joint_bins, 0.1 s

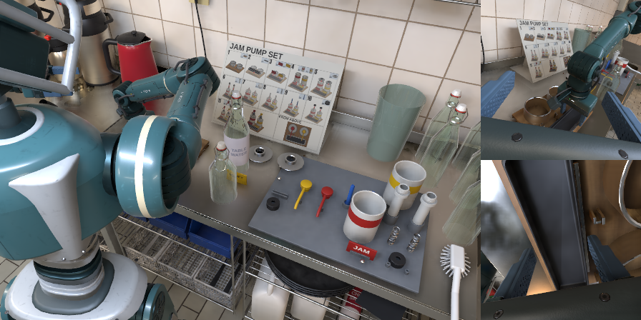R joints 92 6 -117 76 -81 77 -1, 463 -42 45, -9 -21 -97, 93 -36 0, 66. L joints 67 66 -75 98 -13 45 -92, 498 168 273, 24 -97 -10, -97 -24 -1, 110. Torso joints 502. Base. Camera -400 -401 819, 73 6 -68, 7 -100 0

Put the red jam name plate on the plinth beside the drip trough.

136 136 134 138 133 133 129 153 128 128 128 128 128 128 128 255 128 128 128 128
